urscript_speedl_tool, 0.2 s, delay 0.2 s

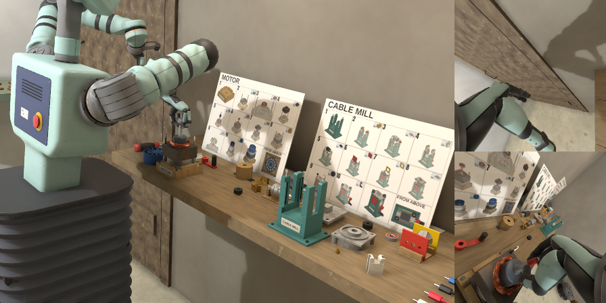R -127 458 1596, 2 100 -2, 80 -3 -60, 1, tips 15 28 91, 15 47 93, 5 37 53. L -310 351 1905, 0 100 0, 12 0 -99, 81, tips 13 10 103, 18 -89 104, 3 -90 105. Base. Camera 612, 2 32 95, 100 -6 0

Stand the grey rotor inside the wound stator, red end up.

speedl(in_tool([0.000, -0.003, 0.029, 0.00, 0.00, 0.00]), a=5) # right
rq_move(255) # right
set_thumb([0.000, 0.000, 0.000]) # right
set_index([0.000, 0.000, 0.000]) # right
set_middle([0.000, 0.000, 0.000]) # right
speedl(in_tool([0.000, 0.000, 0.000, 0.00, 0.00, 0.00]), a=5) # left
rq_move(0) # left
set_thumb([0.000, 0.000, 0.000]) # left
set_index([0.000, 0.000, 0.000]) # left
set_middle([0.000, 0.000, 0.000]) # left
set_base([0.000, 0.000, 0.00])
